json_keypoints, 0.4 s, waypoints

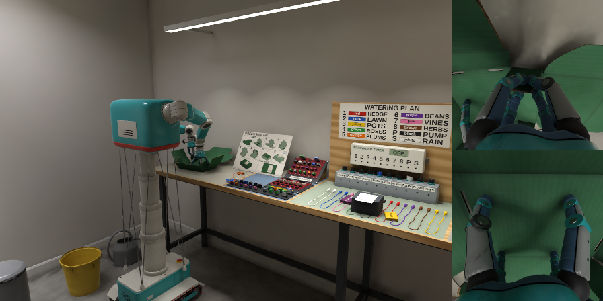R 473 0 862, 0 0 -100, 65 76 0, 126, tips 0 -73 123, 73 0 123, 0 73 123, -73 0 124. L 553 145 920, 19 1 -98, 63 76 13, 2, tips 0 7 124, 8 0 123, 0 -9 123, -9 0 123. Base. Camera -1204 -1672 1454, 75 63 -20, 64 -77 -2
{"right": {"points": [472.6, -0.1, 982.3, 425.5, -56.0, 862.3, 519.9, 55.5, 862.3], "thumb": [0.0, -73.0, 123.2], "index": [72.9, 0.0, 123.1], "middle": [0.0, 72.7, 123.0], "ring": [-72.8, 0.0, 123.5]}, "left": {"points": [530.2, 144.1, 1037.4, 560.0, 153.2, 921.0, 546.1, 136.3, 918.2], "thumb": [0.0, 6.8, 124.0], "index": [7.5, 0.0, 123.3], "middle": [0.0, -8.6, 123.4], "ring": [-8.7, 0.0, 123.2]}, "base": [0.0, 0.0, 0.000]}

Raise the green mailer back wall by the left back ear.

{"right": {"points": [470.9, -1.3, 966.1, 425.7, -54.4, 846.4, 515.3, 50.8, 845.8], "thumb": [0.0, -67.1, 125.3], "index": [62.9, 0.0, 127.0], "middle": [0.0, 69.8, 123.4], "ring": [-66.6, 0.0, 125.5]}, "left": {"points": [497.0, 138.3, 1033.7, 520.1, 146.1, 915.8, 507.3, 130.8, 914.0], "thumb": [0.0, -6.6, 116.7], "index": [-8.6, 0.0, 113.0], "middle": [0.0, 8.7, 112.8], "ring": [8.5, 0.0, 112.9]}}
